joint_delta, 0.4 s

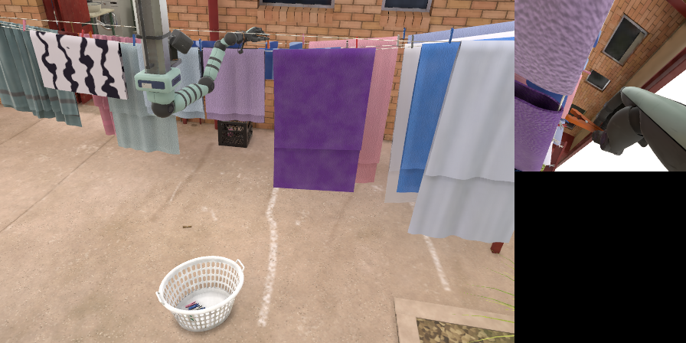R joints 18 85 64 47 -47 -122, 655 -420 1531, 9 -99 -6, 99 9 11, 3, tips 14 38 123, 21 56 125, 5 55 124, -12 42 56, -28 40 51. Torso joints 260. Base. Camera -1747 -870 2068, 84 18 -52, 21 -98 1

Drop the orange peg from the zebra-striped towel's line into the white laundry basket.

R505430639569485441497t505521490i499486494m500492496r500500500l500500500 B500500500
